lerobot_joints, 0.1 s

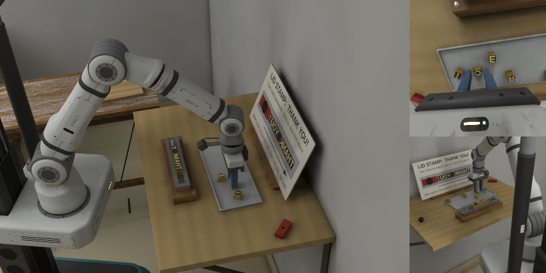R joints -7 28 101 0 51 -10, 587 67 40, 0 0 -100, -30 95 0, 28. Torso joints 413. Camera 725 -1154 1242, -13 75 -64, 99 13 -5
{"j1.pos": -7.3, "j2.pos": 28.1, "j3.pos": 101.3, "j4.pos": -0.2, "j5.pos": 50.8, "j6.pos": -10.2, "grip.pos": 26, "t1.pos": 413.0}

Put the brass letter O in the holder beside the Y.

{"j1.pos": -7.2, "j2.pos": 29.0, "j3.pos": 101.7, "j4.pos": -0.3, "j5.pos": 49.4, "j6.pos": -10.2, "grip.pos": 26, "t1.pos": 413.1}
